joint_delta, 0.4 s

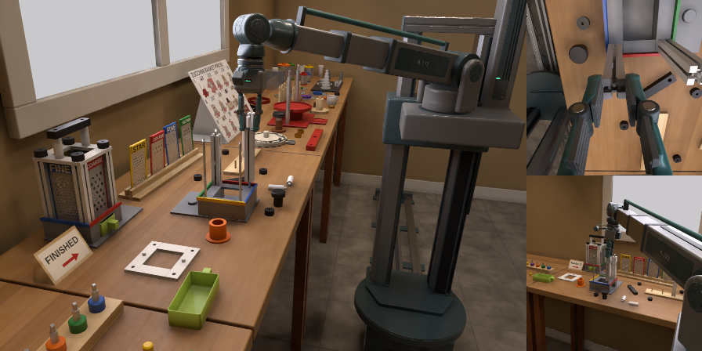R joints 48 100 131 131 5 -97 -49, 547 -527 222, 10 1 -99, 2 -100 -1, 21. Torso joints 690. Base. Camera 1564 -239 508, -90 -22 -37, -24 97 2

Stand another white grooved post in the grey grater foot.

R500481498498499520499491
